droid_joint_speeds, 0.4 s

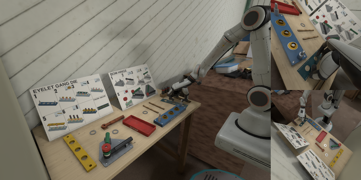R joints 25 16 128 62 36 -125, 542 -87 23, 2 0 -100, 87 49 1, 29, tips 24 31 156, 23 102 157, 9 62 104, -14 56 90, -30 55 83. Torso joints 510. Base. Camera 81 828 546, 66 -64 -39, -71 -71 -2

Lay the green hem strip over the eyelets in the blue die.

[0.04, 0.20, -0.33, -0.63, 0.54, -0.29, 0.79, -0.002, 0.000, 0.000, 0.000, 0.000, 0.000, 0.000, 0.000, 0.000, 0.000, 0.003, 0.005, 0.000, 0.000, 0.003, 0.000, 0.000, 0.000, 0.000]
